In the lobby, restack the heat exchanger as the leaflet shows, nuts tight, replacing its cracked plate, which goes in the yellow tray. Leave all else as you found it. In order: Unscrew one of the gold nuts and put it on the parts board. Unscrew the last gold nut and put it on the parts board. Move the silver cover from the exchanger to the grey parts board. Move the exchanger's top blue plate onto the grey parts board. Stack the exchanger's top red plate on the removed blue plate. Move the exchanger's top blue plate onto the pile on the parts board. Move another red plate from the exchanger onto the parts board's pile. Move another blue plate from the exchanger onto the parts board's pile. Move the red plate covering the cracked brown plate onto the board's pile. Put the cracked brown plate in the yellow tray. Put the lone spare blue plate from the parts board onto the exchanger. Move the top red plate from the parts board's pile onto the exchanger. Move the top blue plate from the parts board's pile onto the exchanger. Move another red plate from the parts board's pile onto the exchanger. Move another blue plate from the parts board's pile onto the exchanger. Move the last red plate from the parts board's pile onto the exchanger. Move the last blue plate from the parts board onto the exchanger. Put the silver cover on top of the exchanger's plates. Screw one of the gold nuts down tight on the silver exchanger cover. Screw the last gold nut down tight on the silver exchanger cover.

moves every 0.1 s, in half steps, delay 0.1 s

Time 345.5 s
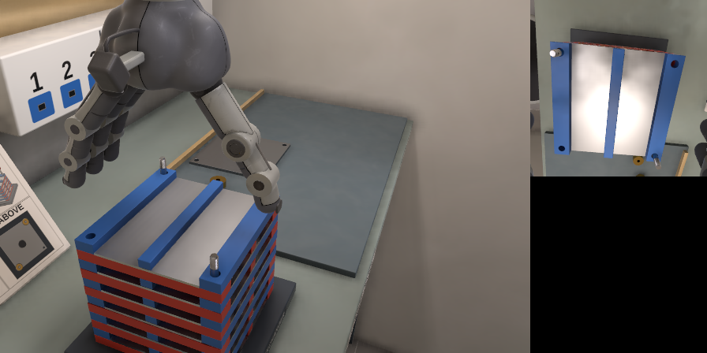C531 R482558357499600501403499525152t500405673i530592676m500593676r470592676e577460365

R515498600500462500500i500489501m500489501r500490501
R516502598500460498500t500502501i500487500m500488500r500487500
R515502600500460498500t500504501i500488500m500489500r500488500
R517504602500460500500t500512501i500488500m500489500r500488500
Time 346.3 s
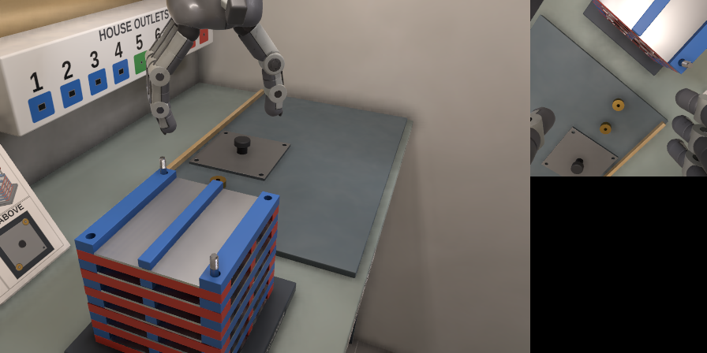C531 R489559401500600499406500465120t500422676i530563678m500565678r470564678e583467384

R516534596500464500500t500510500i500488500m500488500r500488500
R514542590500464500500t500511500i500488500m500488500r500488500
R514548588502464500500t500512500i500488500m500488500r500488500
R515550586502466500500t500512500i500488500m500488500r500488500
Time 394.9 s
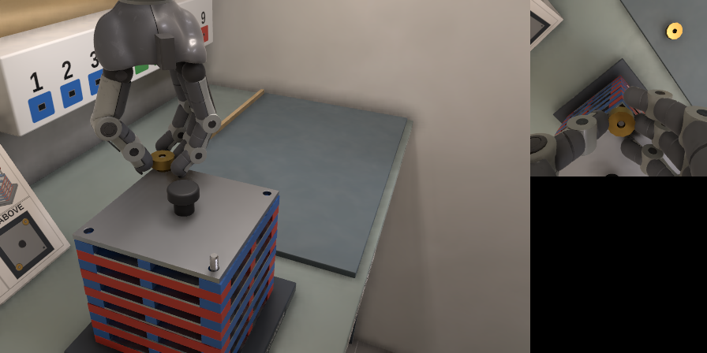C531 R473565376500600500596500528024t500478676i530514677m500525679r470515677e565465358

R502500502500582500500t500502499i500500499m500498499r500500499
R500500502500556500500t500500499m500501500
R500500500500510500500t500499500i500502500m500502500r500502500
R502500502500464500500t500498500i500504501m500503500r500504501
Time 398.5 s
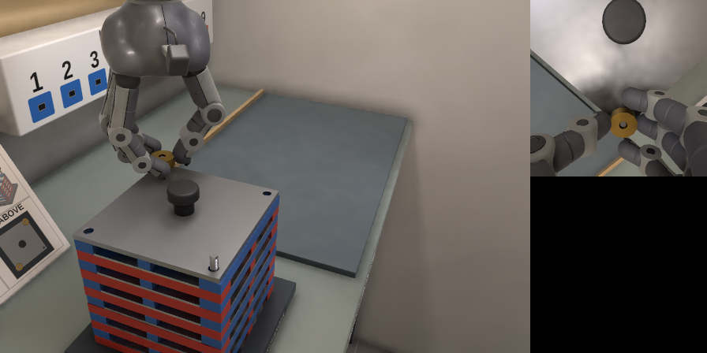C531 R474566376500600500401500483023t500481674i530511674m500527678r470511674e570471376

R499498494500600500500
R496498496500602500500t500519493i500498500m500480494r500498500
R494498495500602500500m500478493
R494498497500602500500t500519492i500498500r500498500
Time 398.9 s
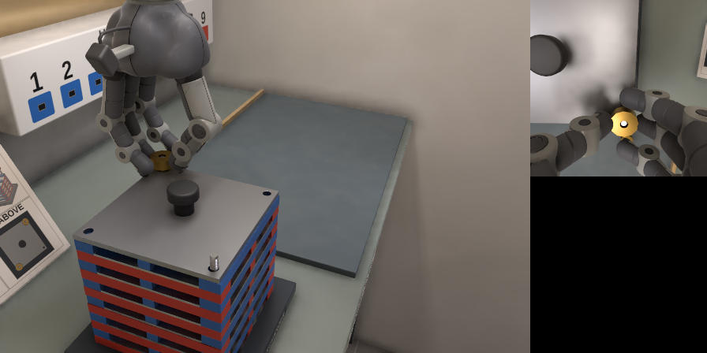C531 R474566375500600500417500556022t500482674i530509674m500527679r470509674e569469371

R496498500500602500500m500477493r500498500e496494482
R496498502502602500500i500498500
R496498502502600500500
R496498504500588500500
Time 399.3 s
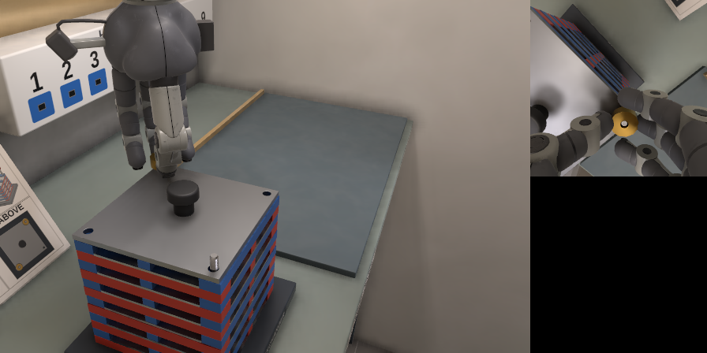C531 R474565374500600500469500595022t500483674i530507674m500528679r470507674e568468368

R498498504500576500500t500519492m500475492r500499499
R497498506500568500500e497496492
R497498506500566500500
R499500506500566500500
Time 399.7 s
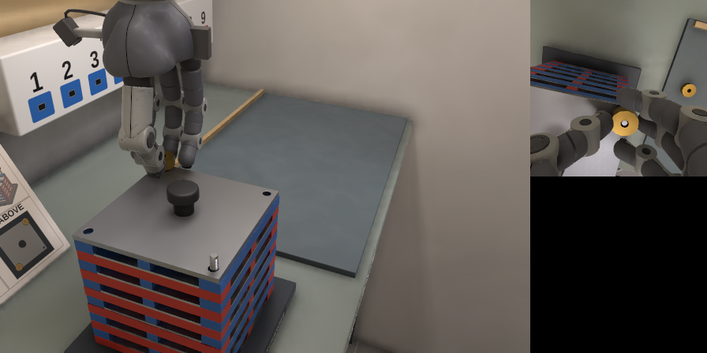C531 R473565374500600499530501595023t500482675i530507674m500528680r470506673e567466364

R495500508502566500500
R495500510502560500500
R495500512502552502500
R497500510500536500500t500517493r500501501
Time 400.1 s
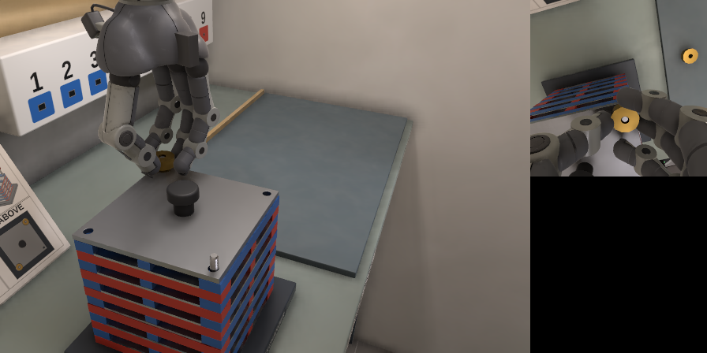C531 R473565374500600500564500576021t500483675i530507674m500527680r470506673e566466361

hold
hold
Rt500516493i500501500m500476492
R501500508500504500500t500515494m500477493r500501501
R501500508500516500500
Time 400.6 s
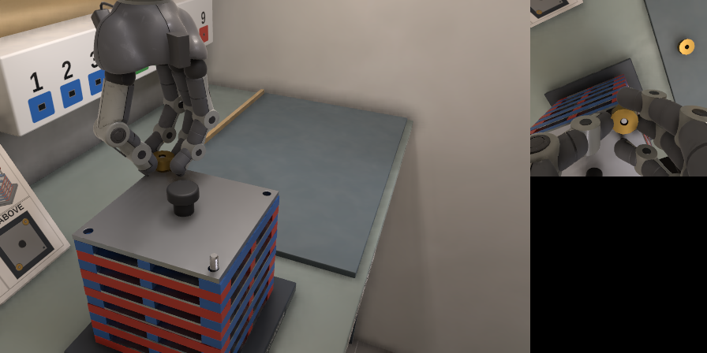C531 R473565374500600500572500569022t500482675i530507674m500527680r470507674e565466360

R501500508500532500500t500514494i500501500e502500500
R501500506500546500500i500501501r500501500e502500498
R501500506500554500500m500478493
R501500508502556500500t500514495i500501501
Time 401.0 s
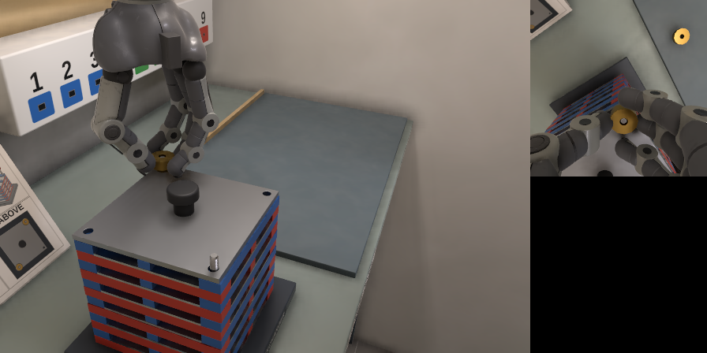C531 R473565374500600499587500549021t500482675i530508675m500526680r470508675e565466359

R499500510502558500500t500513495i500501500r500501500
R501500510502558500500
R501500512502556500500t500512495m500481493
R501500512500552500500i500503501
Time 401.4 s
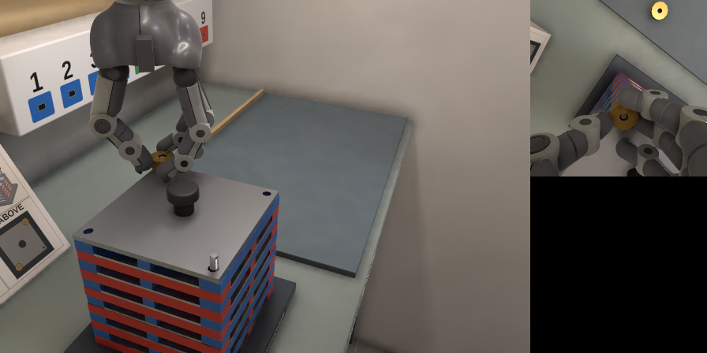C531 R472565374500600500599500514021t500482675i530507674m500526680r470509675e565465357

R503500508500546500500t500511496m500483495
R503500506500530500500t500505498i500500501m500493498
R503500508t500499500i500499499m500501500
Rt500498500i500501499m500503500r500502500
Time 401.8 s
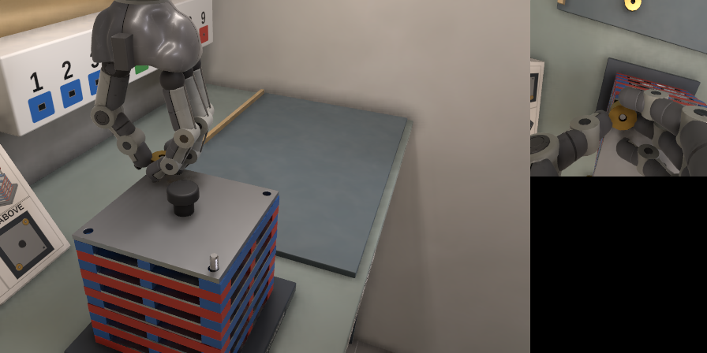C531 R472565374500600499598500482021t500481676i530508675m500525679r470509675e564465355

R503500506502502500500t500497500i500503499m500504500r500504500
Rt500497500i500505500m500504500r500505500
Rt500490500i500515503m500508499r500514502
Rt500486500i500518504m500506499r500517503
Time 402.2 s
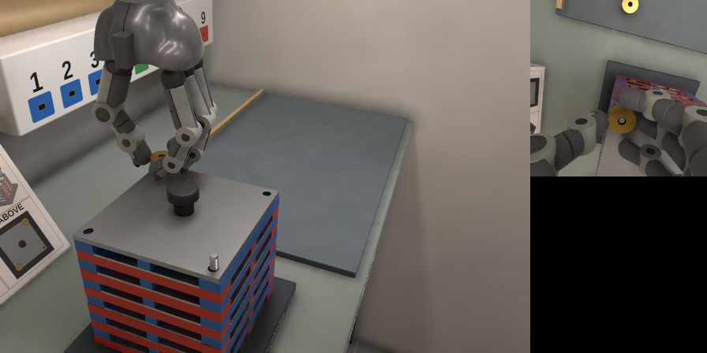C531 R472565375500600500598500481030t500477676i530511674m500530680r470513675e564465355

Rt500489499i500516503m500501499r500515502
Rt500495500i500510502r500510502
Ri500505501r500505501
Ri500503501
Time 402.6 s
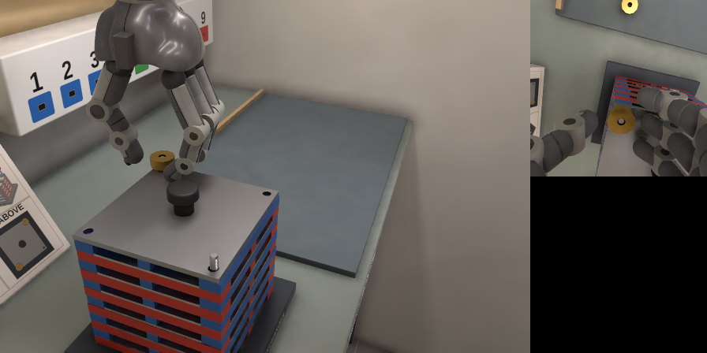C531 R472565375500600500598500481045t500466676i530528677m500533679r470529677e564465355

Rm500499500
hold
Ri500501500
hold
R500492500
R500478500
R502458504500492500500
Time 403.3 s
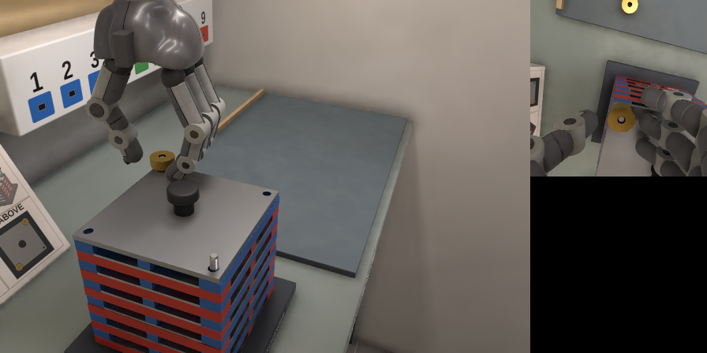C531 R472563375500600500598500482043t500466676i530531678m500532678r470531678e565464354

R503444508500482500500
R506452519500460500500e515494515
R508472525500436500500
R509490533500426500500
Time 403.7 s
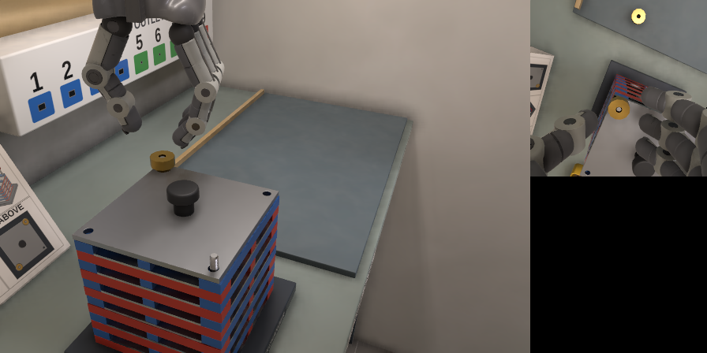C531 R473553379499600500599501512043t500466676i530531678m500532678r470531678e568463357

R509498533498424498500
R511502533500424498500
R509502531500424500500
R509500531500424500500
